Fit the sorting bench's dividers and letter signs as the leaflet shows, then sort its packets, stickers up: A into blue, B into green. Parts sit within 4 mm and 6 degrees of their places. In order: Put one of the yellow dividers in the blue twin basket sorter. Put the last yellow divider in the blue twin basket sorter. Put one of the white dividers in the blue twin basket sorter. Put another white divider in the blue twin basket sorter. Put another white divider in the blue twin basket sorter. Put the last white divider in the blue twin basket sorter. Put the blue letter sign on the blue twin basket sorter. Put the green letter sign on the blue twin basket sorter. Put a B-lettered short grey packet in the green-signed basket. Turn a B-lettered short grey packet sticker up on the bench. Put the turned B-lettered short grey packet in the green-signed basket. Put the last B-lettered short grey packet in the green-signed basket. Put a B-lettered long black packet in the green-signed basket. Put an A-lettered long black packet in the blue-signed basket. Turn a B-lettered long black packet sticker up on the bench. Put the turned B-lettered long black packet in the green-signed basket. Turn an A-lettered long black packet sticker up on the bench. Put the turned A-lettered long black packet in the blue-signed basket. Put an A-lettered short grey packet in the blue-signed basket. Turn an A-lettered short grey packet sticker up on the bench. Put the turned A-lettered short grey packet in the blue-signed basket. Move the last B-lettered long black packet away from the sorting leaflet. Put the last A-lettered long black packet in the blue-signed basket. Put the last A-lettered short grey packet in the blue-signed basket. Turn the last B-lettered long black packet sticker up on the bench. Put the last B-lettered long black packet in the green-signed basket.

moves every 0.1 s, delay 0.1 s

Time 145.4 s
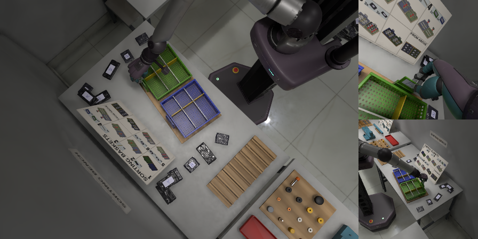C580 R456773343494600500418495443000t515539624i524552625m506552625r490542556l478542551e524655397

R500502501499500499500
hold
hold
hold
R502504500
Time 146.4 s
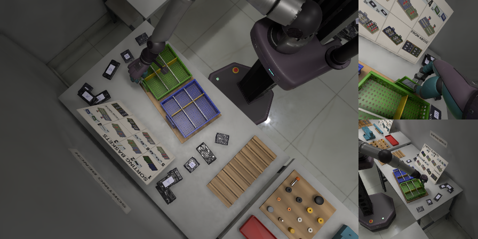C580 R456776343496600499418496443001t515538624i523553625m506553625r490542556l478542551e524658397

Rt500488500i501514500m500514500r500500503l500498504
Rt500491500i500511500m500511500r500499504l500499503
R502499500t500495500r500499507l501498506
Rl501500503
Rr500500504l500500503
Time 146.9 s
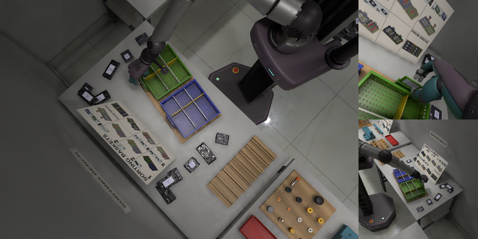C580 R456777343496600499418496443024t515527624i523566625m506566625r490541562l478540556e524659397

Rr500500502l500500502
Rr500500502
hold
Rl501500501
hold
Rl500499501
R501497500
R501490500
R501480500
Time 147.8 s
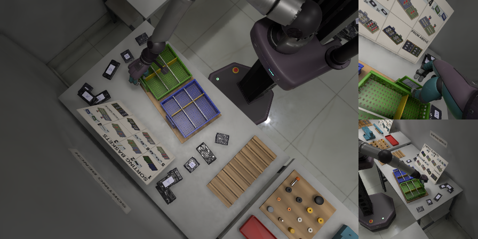C580 R456776343496600499418496443024t515528624i523566625m506566625r490541566l478539560e524659397

R501468500
R501460500
R501463499
R501471500
R502484500
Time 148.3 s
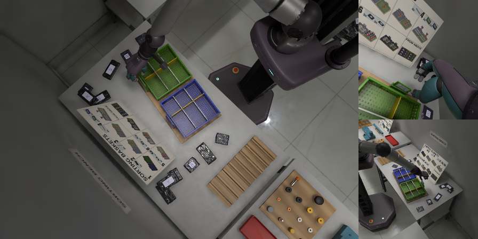C580 R456763343495600499418496443024t515528624i523566625m506566625r490541566l478539560e526646394

R501492500
hold
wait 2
Rt500499501i500502501
Rt499490502i499512503m499493496
Rt500477502i497525502m499482478
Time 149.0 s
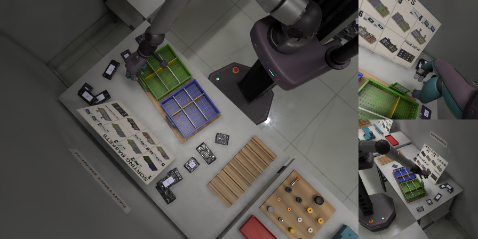C580 R456760343496600499418496443024t515527624i523567625m506566625r490541566l478539560e527642393

Rt500468499i493532498m499480463
Rt501470497i494526496m498488460
Rm501495474
Rt500492498i498506498m501498491
Ri499502499m501499495
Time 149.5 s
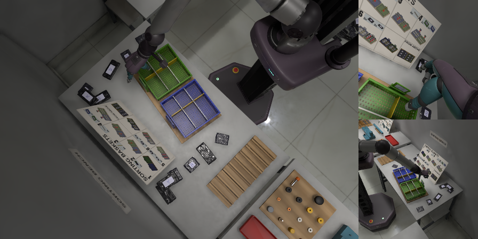C580 R456760343496600499418496443070t515490624i517604624m505544579r490541566l478539560e527642393

Ri499501500
hold
hold
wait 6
R502499498
R507499489500495501500
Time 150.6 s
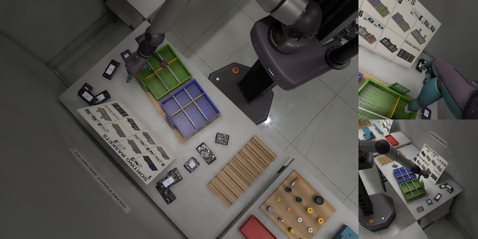C580 R456760343496600499418496443072t515488623i516606624m506543574r490541566l478539560e527642393

R514498477500490500500
R523498460501482500500
R530498446501475500500
R535498437501471500500e490496472
R538498433501469500500i500499500
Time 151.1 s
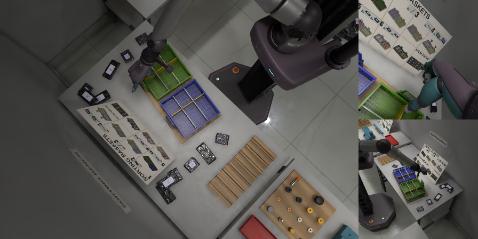C580 R463759331496600499431496428072t515488623i516606624m506543574r490541566l478539560e526641390

R538499431501469500500
R539501431501468499500t500502501i500498501
R539504432500468499500
R539506433500468499500t500505501i499496501
R538509433500469499500
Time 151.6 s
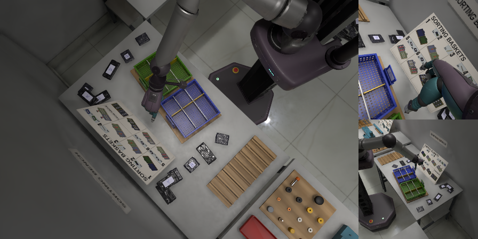C580 R479760301497600499473498404070t515489623i516604624m506543574r490541566l478539560e521641372

R538511433501469500500t500506501i500496501e492514441
R537515433501469500500i500495501
R538517433501470500500t500509502i500489502m500500498r500500498l501501498
R537520434501470499500t500504500i500495500m500501500r500499500l501500500
R537521435500470499500t500506499i500494498m500500501r500500501
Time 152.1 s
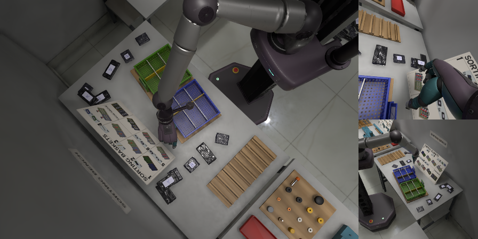C580 R496766270498600499521499402057t515497625i515595626m506543574r490541566l478539559e518648347

R536522435500470499500t500506495i500496495m500500501r500500501
R535523438500471500500t500507493i500497497
R530530448500476500500i500497494
R523536462500482500500t500503501i500496500m500500499
R513536479500490500500t500508501i501489497m500500497r500500498l500501498
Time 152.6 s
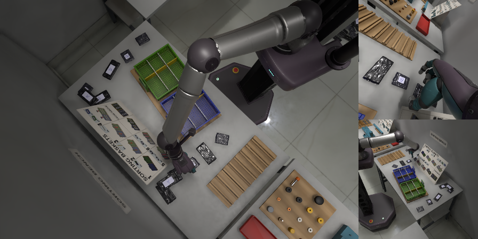C580 R513778240500600500564500423041t515508619i515586620m506544574r490540566l479539560e524670316

R505530492t500502498i500499500m500499500r500499500l500501500
R501519500t500506496i500496499m500500499r500500499l500500499
Rt500509496i500493499m500500497r500500497l500500498
Rt501512497i501488498m500500497r500500497
Rt501507499i501493499m500500497r500500497l501501497
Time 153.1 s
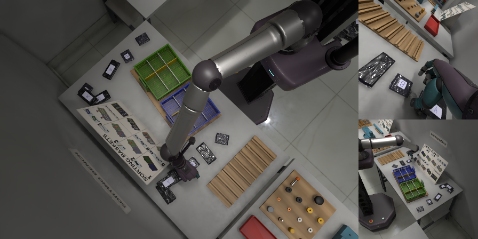C580 R515789237500600500568500427029t515517617i515578620m506544572r490540564l479539558e526679313

Rt497489501i499512499m500500504r500500502l500500502
Rt497488501r500500502l500500502
Rt497489500
Rt500494500r500500502l500500501
R500499502t501497501
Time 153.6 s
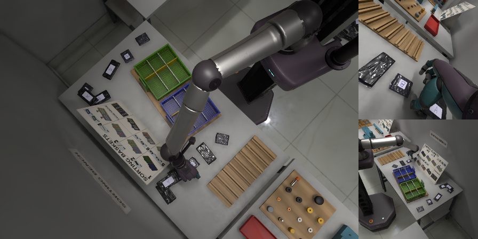C580 R515789237500600500568500427037t513512617i515585618m506543574r490540564l478540558e525679313

Rt501498500
Rt499500500l501499501
Rt501500499
hold
hold
R505504507
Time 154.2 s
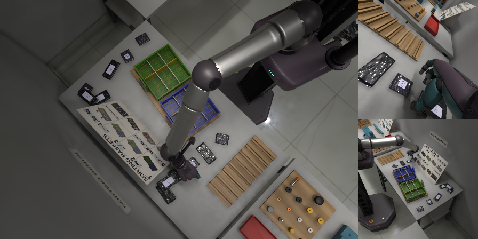C580 R515789237500600500568500427041t514509617i515585618m506543574r490540566l479539560e525679313

R511510512
R517516518
R520519520
R517523517
R512525512
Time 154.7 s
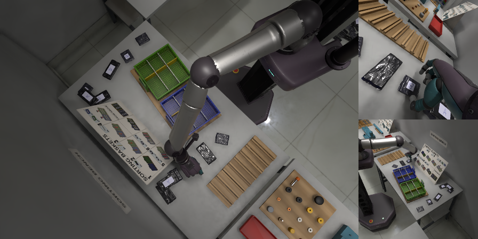C580 R520794242500600500568500427041t515509617i515585618m506543574r490540566l479539560e524679316

R506522506
R502517503
R501511502
R501509502t500502497i500495493
R501508502t500505493
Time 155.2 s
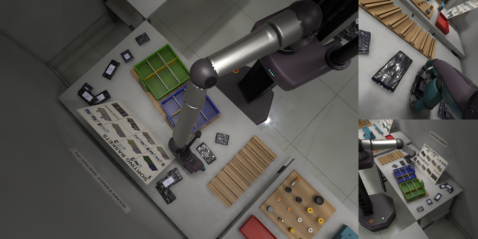C580 R523803245500600500568500427041t515508616i515585618m506543574r490540566l479539560e524685317

R501509501500500500500t501505493i501495493
R502507500t501505494i501496495
R501504501t501503498i500498499
Rt500503502i500497501m500500499r500501499l500500499
R501502502t500506502i501493501m500500497r500500497l500500498
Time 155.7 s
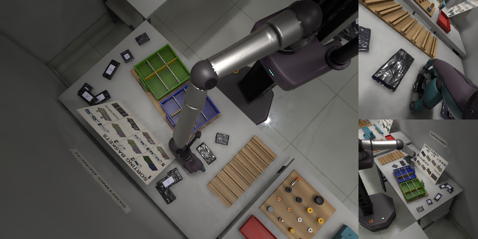C580 R522805245499600500568500426032t516514608i516579608m506543574r490540566l479539560e524688317

Rt500510501i501490499l501500497
Rm500500497r500500497
Rt500510499i501490497m500500497r500500497l501501497
Rt500510498m500500497r500500497
hold
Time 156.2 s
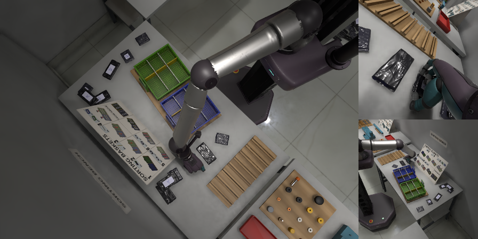C580 R522805245499600500568500426031t515515609i516578609m506544570r490540562l480539556e524687317

Rm500500497r500500497l500500498
hold
Rm500500497r500501497l500500498
R501502501
R501501501m500500497l500501499
R501500501
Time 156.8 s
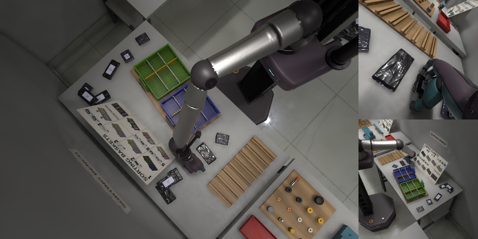C580 R522805245499600500568500426031t515515608i516578609m506544565r491540557l479540552e524688317

Rm500501498r499501499l500501499
hold
R501499502
R501498502m500501500r500502499l500501499
R501496501
R500493501
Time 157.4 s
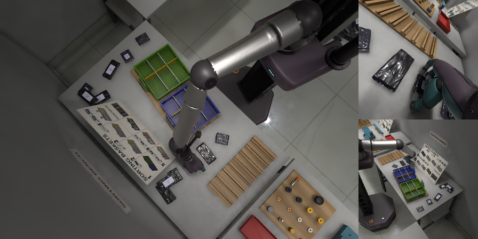C580 R523805245500600500568500426031t515515609i516577609m506545563r490542556l478542551e524687317

R500490501t501507500i501495499l500500501e500490498
R500487502
R501485501t501508499i501493498m500499501r500500501
R501489501
Rt501509498i501491498
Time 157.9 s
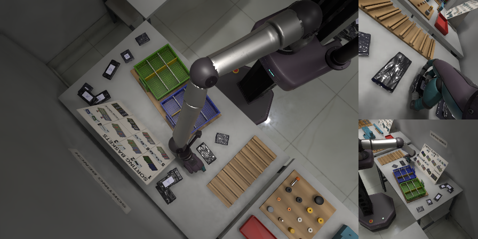C580 R523800245499600500568500427030t515516609i516577609m506545563r490543556l478542552e524683317

hold
hold
R500484501
R500470504500501499500m500501499r500500499l500500499
R498458515499505498500
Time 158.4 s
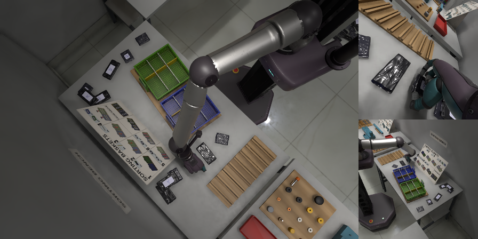C580 R523797245500600500568500426030t516516609i516577609m506544564r490543557l478542552e523681317

R497457531499510495500
R495464549499516492500
R494473563499520489500
R493480571499522488500
R493481572499523488500
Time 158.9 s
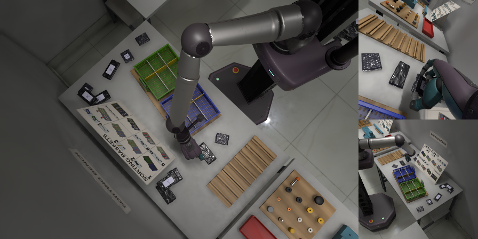C580 R521781263509600498551493414030t516516609i516577609m506545563r490543556l478542551e517664335

R492482571499523488500e497486577
R491483571499524488500e504486576
R488484570498524488500e509489572
R484485568498523488500
R479486565499523488500
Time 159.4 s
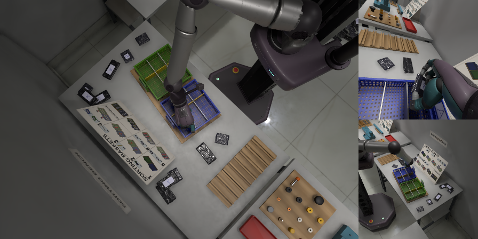C580 R517773294525596489514485402030t516516609i516577609m506545563r490543556l478542551e515658370

R475488562499523488500
R471490560499523488500
R466491558499523488500
R461493556499523488500
R457494553499524488500
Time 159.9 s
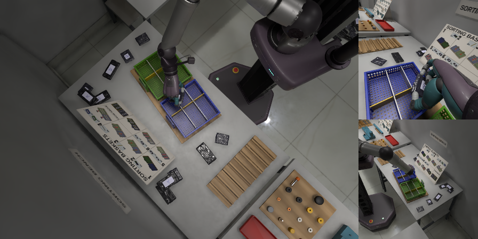C580 R504768321536590476476484404030t516516609i516577609m506545563r490543556l478542551e523655393

R453496551498524488500
R450496550499524488500
R447497548499523489500e500512505
R446497547499523489500e497515501
R446498546499523489500
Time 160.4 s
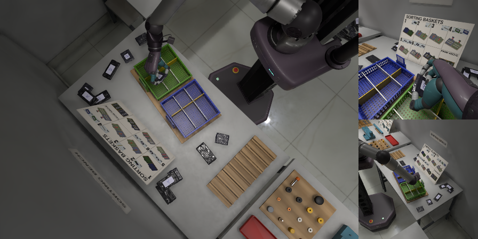C580 R481766342540582460441490420030t516516609i516577609m506545563r490543556l478542551e526658401

R448499545499523489500
R458509537499519491500
R470521526499514494500
R484532513
R494537505500503499500
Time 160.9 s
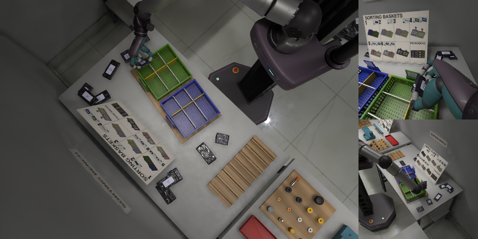C580 R461770359538576447419499441030t516516609i516577609m506545563r490543556l478542551e524669401

R500538500
R501535500
R502529499
R502521499
R502512499
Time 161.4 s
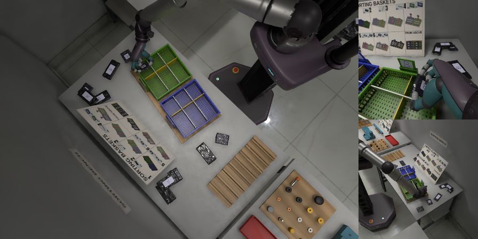C580 R461786359538575446419500442030t516516609i516577609m506545563r490543556l478542551e523685398

hold
hold
Rt499510498l501500500
hold
hold
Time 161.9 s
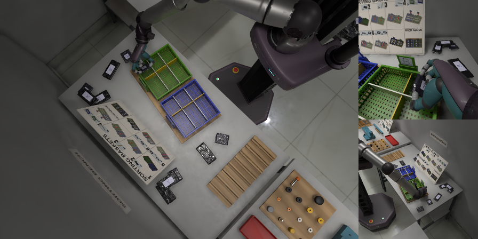C580 R461788359538575446419500442030t515516609i516577609m506545563r490543556l478542551e523688397

hold
R501499499
R501499498
hold
Rt501509497
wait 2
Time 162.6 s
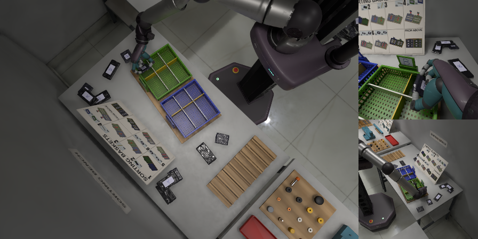C580 R461788359538576446419500442030t515516609i516577609m506545563r490543556l478542551e523688397

Rt500505499i500495499
R501498501t500500501i500499500
R500496502t499498503i500502503
R499494503t500499502i500501502
R499491502t500497505i500505506m500499502r500499502l500499501
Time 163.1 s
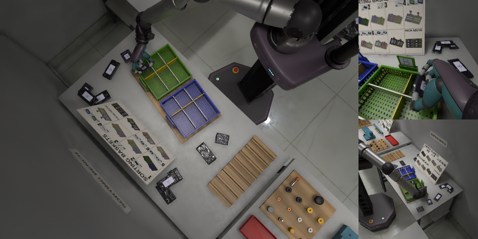C580 R460787359538575446419500442031t515515610i516578610m506545563r490543556l478542551e523688397

R500490501t500497504m500499506r500499504l500498504
R501492500t500497503i499504504m500498507l500499503
Rt500497502m500499507r500499506l501499505
Ri500501500m500500505
Rm500500504r500499505l500500503
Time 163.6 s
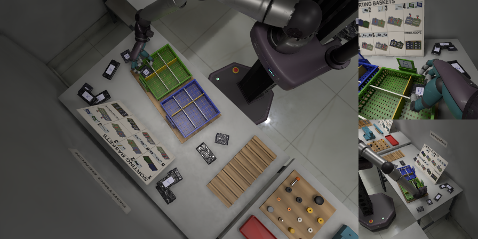C580 R460784360538575446419500442037t515511615i515584617m506543570r490541561l478540555e523686398

Rr500500502l500500502
R501497500r500500502l500500502
R501490500
R501480500
R501467500
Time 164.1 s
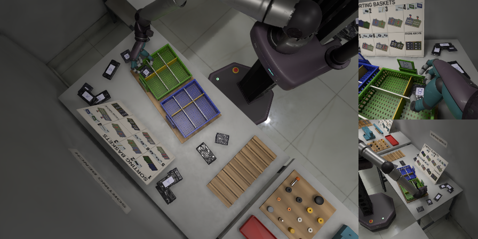C580 R460783360538575446419500442039t515510616i515584616m506543574r490541566l478540559e523685398

R502458500l500499501
R502453500
R502455500
R501462499
R501472499
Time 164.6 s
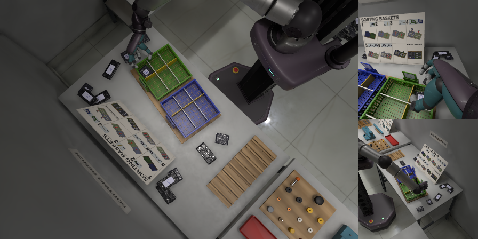C580 R460765360538576447419499442039t515510616i515584616m506543574r490541566l478539560e524668401

R501484499
hold
R501497500
hold
hold
B501499500
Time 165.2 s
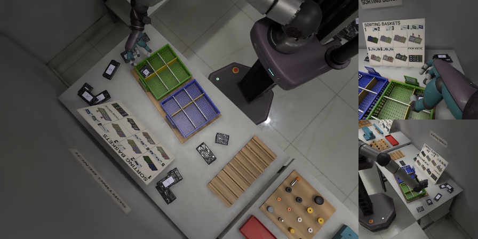C580 R460759360538575446419500442039t515510616i515584616m506543574r490541566l478539560e525662402

B508497500
B522493500
B537488500
B547485500
R498502499 B552483500
